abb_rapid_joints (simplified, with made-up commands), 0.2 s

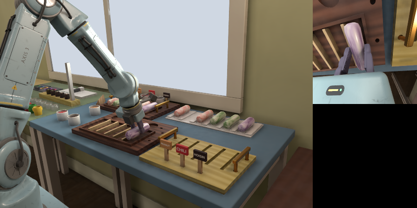R joints -25 26 -33 126 53 22 115, 519 -8 59, 35 2 -94, 4 -100 0, 32. Torso joints 486. Base. Camera -89 -628 415, 72 63 -29, 65 -76 -5
MoveAbsJ [-24.9,26.2,-32.9,126.3,53.1,21.5,115.4], v10, fine, tool0;
g_MoveTo 32.1;
Set_torso [486.3];
Set_base [0.0,0.0,0.0];

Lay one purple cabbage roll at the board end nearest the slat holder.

MoveAbsJ [-23.3,26.7,-31.0,126.7,55.5,20.3,113.5], v40, fine, tool0;
g_MoveTo 31.9;
Set_base [0.0,0.1,0.0];
